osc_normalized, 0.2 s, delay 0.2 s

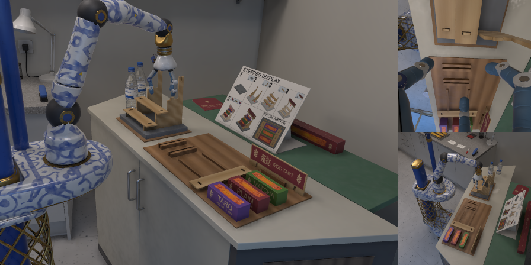R 500 74 217, 5 -6 -100, 89 -45 7, 84, tips 0 -60 147, 39 23 147, -39 22 147. Base. Camera -254 -1222 675, 54 75 -39, 82 -56 6

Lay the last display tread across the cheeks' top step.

[0.015, -0.291, -0.086, -0.019, -0.010, -0.185, -0.19, 0.000, 0.000, 0.000, 0.000, 0.000, 0.000, 0.000, 0.000, 0.000, 0.000, 0.000, 0.000]
